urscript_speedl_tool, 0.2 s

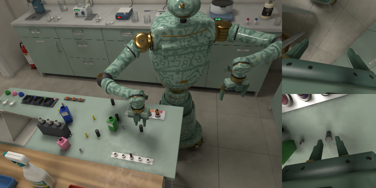R -87 884 682, 0 100 0, 97 1 -24, 35. L 428 819 785, 0 100 0, 99 0 12, 110. Base. Camera 952, -7 69 72, 100 9 0

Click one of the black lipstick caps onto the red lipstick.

speedl(in_tool([-0.001, 0.000, 0.075, 0.00, 0.00, 0.00]), a=5) # right
rq_move(173) # right
speedl(in_tool([0.000, 0.000, 0.000, 0.00, 0.00, 0.00]), a=5) # left
rq_move(0) # left
set_base([0.000, 0.000, 0.00])
